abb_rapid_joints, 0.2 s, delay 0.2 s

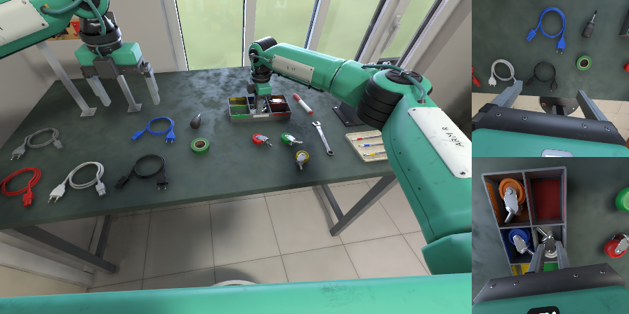R joints 89 14 -94 53 -89 86 -61, 769 -116 39, 0 -1 -100, -99 -16 0, 23. L joints 106 47 -88 102 -77 101 -123, 566 234 226, 0 0 -100, 0 -100 0, 110. Torso joints 525. Camera 133 -2 512, 64 -3 -77, -4 -100 0
T_ROB_R: MoveAbsJ [88.9,14.4,-94.0,52.8,-88.7,85.7,-61.0], vmax, fine, tool0;
T_ROB_R: g_MoveTo 22.7;
T_ROB_L: MoveAbsJ [105.7,46.7,-87.9,102.4,-76.6,100.6,-122.9], vmax, fine, tool0;
T_ROB_L: g_MoveTo 110.0;
Set_torso [525.4];

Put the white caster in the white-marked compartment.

T_ROB_R: MoveAbsJ [92.5,14.9,-92.8,54.1,-87.2,89.6,-60.4], vmax, fine, tool0;
T_ROB_R: g_MoveTo 49.7;
T_ROB_L: MoveAbsJ [105.7,46.7,-87.9,102.4,-76.6,100.7,-122.8], vmax, fine, tool0;
